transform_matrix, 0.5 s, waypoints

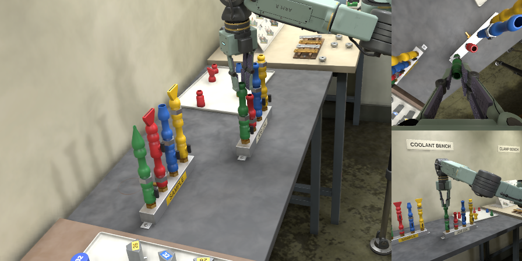R 636 270 201, 1 0 -100, -85 -52 -1, 20. Base. Camera 540 1376 717, 18 -84 -50, -98 -14 -12
matrix: 0.520 -0.854 0.006 0.636 -0.854 -0.520 0.004 0.270 -0.001 -0.007 -1.000 0.201; gripper: 0.020
base: 0.000 0.000 0.000

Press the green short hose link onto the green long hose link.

matrix: 0.520 -0.854 -0.003 0.636 -0.854 -0.520 -0.003 0.271 0.001 0.004 -1.000 0.181; gripper: 0.000
